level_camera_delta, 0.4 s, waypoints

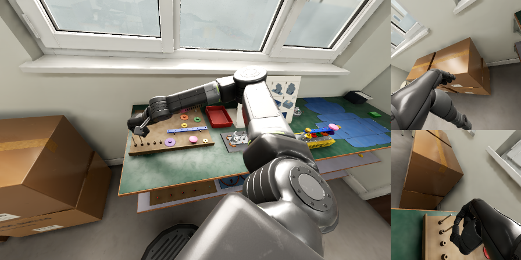R -208 477 388, -8 100 3, -93 -8 36, 0, tips 18 38 106, 19 52 108, 7 44 63, -10 42 57, -22 41 52. L -446 312 16, 0 100 0, 71 0 -70, 96, tips 15 12 123, 21 -106 124, 4 -106 125, -13 -107 122, -28 -104 102. Base. Head -46 41. Camera 559, 8 73 68, 99 -10 0

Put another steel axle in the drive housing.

R579462512500500500500t502514491i503487491m500500500r500500500l500501499 L500500500 B500500500
